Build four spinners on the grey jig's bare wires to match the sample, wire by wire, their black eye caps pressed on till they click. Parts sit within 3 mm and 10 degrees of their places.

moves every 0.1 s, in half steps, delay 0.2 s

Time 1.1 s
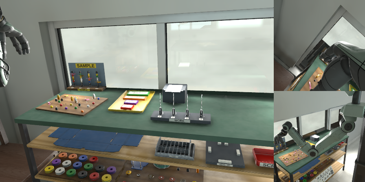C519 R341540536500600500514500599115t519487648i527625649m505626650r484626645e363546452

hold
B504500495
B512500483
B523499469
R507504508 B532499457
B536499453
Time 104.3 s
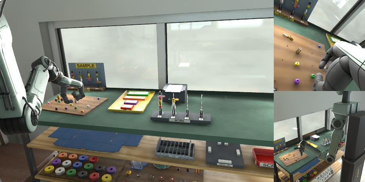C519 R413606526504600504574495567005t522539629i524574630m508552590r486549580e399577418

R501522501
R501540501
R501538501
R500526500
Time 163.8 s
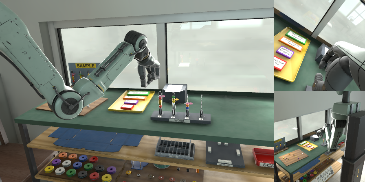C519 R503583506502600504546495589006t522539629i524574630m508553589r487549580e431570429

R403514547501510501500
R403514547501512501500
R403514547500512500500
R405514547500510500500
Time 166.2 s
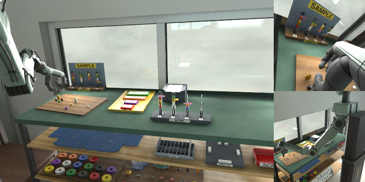C519 R378604566505600503583495556006t522539629i524574630m508553589r487549580e380557463

hold
hold
R500520500500502500500
R499538501
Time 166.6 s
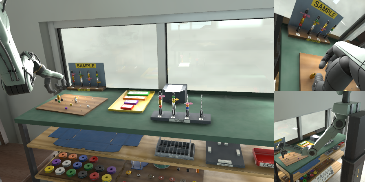C519 R377605567504600503582495556006t522539629i524574630m508553589r487549580e380557463

R499538501
R500526500
R501514499
R501506499
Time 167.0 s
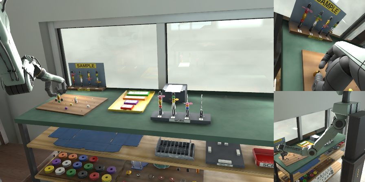C519 R377612567504600503583495555006t522539629i524574630m508553589r487549580e380557463

R500504500
hold
hold
Rt500501500i500499500
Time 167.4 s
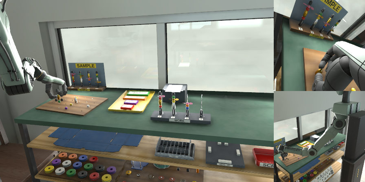C519 R377613567504600503583495556006t522539629i524574630m508553589r487549580e380557463

Rt500504500i501495500
hold
Rt500504500i500495500
Rt500499499i500500499
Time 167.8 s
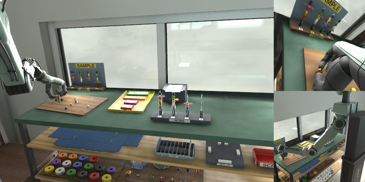C519 R377613567504600503583495556001t522541629i525571631m508553589r487549580e380557463

Rt500502498i500498498m500500498r500500498
Rm500499496r500500496
Ri500497499
Rt501503499m500500496r500500496
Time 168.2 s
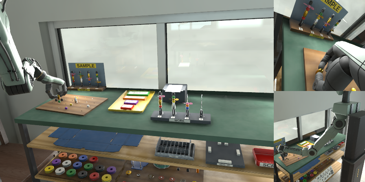C519 R377613567504600503583495556001t522541628i524570630m508553588r487549578e380557463

Rm500500496r500500497
Rm500500496r500500497
R500496500m500500496r500501497
R500480500m500500496r500501497
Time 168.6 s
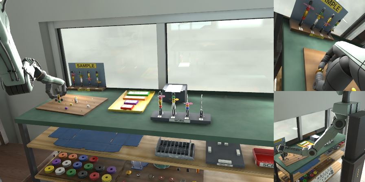C519 R377613567504600503583495556000t522542628i524570630m508552582r487549573e380557463

R501462499m500501497
R510448496r500501498
R525440489500498500500
R551446476500494500500
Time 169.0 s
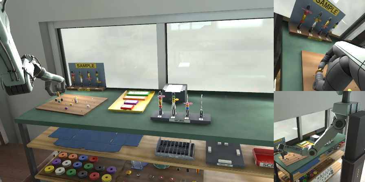C519 R378606566504600503583495556001t522542628i524570630m508553578r487550570e381557463

R577460463500490500500
R589474455500488500500
R593482454499488499500
R593486454499490499500
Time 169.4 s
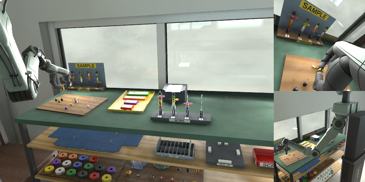C519 R393596559504600504579495561001t522542628i524570630m508553578r487550569e389564454

R594488456500490500500
R596488454500490500500
R595486453499490499500
R593484454499488499500
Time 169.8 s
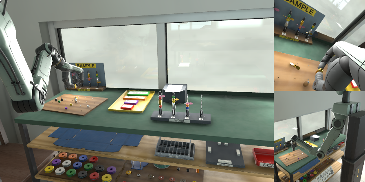C519 R414593549503600504573495568001t522542628i524570630m508553578r487550569e398570443

R592486455499488499500
R593486454500490500500
R593484454500490500500
R593486454499490499500
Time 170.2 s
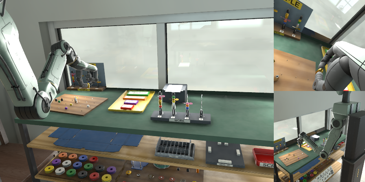C519 R435590538503600504567495574001t522542628i524570630m508553578r487550569e405573435

R594486456499490499500
R594486456499490499500
R593484454501490499500
R593484454501490499500
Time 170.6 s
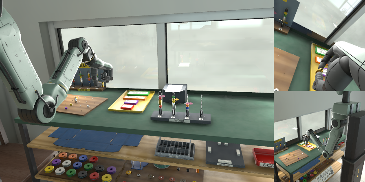C519 R459586527503600504559495580001t522542628i524570630m508553578r487550569e411574430

R593486454499490499500
R593486454499490499500
R593484454500490500500
R594484456500490500500
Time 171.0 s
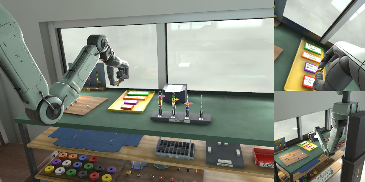C519 R480583517503600505552495585001t522542628i524570630m508553578r487550569e419573429

R593486454499490499500
R593484454499490499500
R593484454500490500500
R593488454500490500500
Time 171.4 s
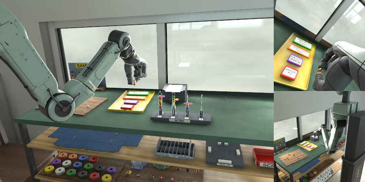C519 R499580508503600505546495589001t522542628i524570630m508553578r487550569e431570430

R594490456499490499500
R594494456499490499500
R593500454500488500500
R593504454501488499500
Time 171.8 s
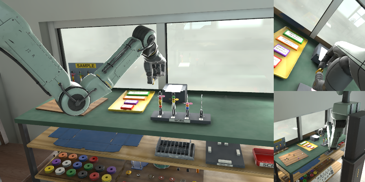C519 R520578497502600504538495592001t522542628i524570630m508553578r487550569e446564429

R593504454501490499500
R589504455499492499500
R582506459499494499500
R561508469501496499500
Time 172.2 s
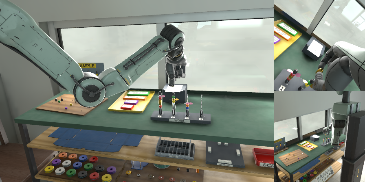C519 R541579487501600505530495595001t522542628i524570630m508553578r487550569e461555426

R539508481
R517504492
R504500499
hold
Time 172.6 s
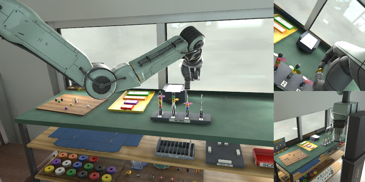C519 R551581482501600506528494596001t522542628i524570630m508553578r487550569e467550425

R499500499499500499500
hold
R499502501
R499512501
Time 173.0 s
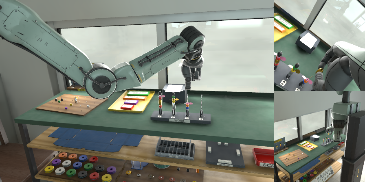C519 R551581482502600505528495596001t522542628i524570630m508553578r487550569e467550425

R497522500
R499520499
R500514500
R500512500
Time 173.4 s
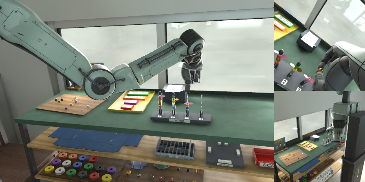C519 R550585482502600505528495596001t522542628i524570630m508553578r487550569e466551424

R500514500
R500520500
R499528499
R499534499
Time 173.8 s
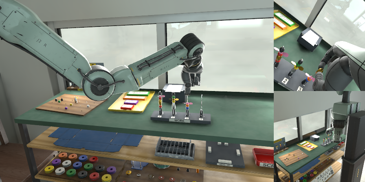C519 R550588482502600505528495596001t522542628i524570630m508553578r487550569e466552424

R500532500
R500522500
R500510500500500500500
Rt500501500i500499500
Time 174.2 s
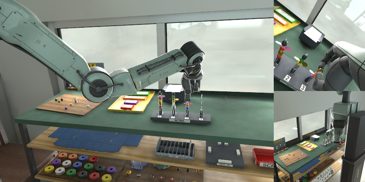C519 R550595482502600505528495596001t522542628i524570630m508553578r487550569e465553424

Rt500499500i500501500
hold
Rt500499500i500501500
Rt500499500i500501500
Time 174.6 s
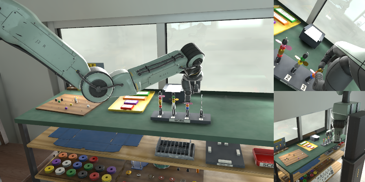C519 R550595482502600505528495596002t522541629i524571630m508553578r487550569e465553424

Rt500498500i500502500
hold
Rt500499500m500499504r500499504
Ri499501500m500500507r500499506
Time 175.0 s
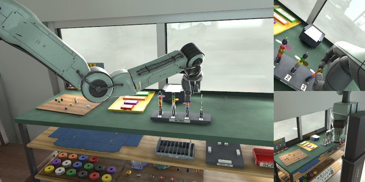C519 R550595482502600505528495596004t522539628i524573630m508553578r487550569e465553424

Rm500500507r500499507
Rm500500507r500499506
Ri500501500m500499504
R497496500m500500503
